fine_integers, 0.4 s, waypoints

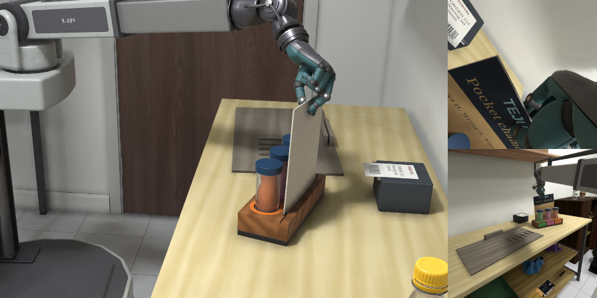R 772 -520 243, -22 -50 -84, 92 -40 0, 0, tips 15 41 121, 23 53 121, 5 53 123, -8 29 64, -17 31 57. Base. Camera 605 -1795 668, 0 93 -38, 100 1 2
77169,-52003,24335,22936,15045,-6863,0,1505,4059,12137,2348,5325,12074,508,5322,12253,-781,2865,6427,-1691,3116,5652,0,0,0

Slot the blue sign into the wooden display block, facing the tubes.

77012,-52319,23485,22951,15175,-6733,0,1678,5963,11236,2184,4476,11753,501,4305,11742,-801,2859,6327,-1639,3064,5784,0,-4,-3
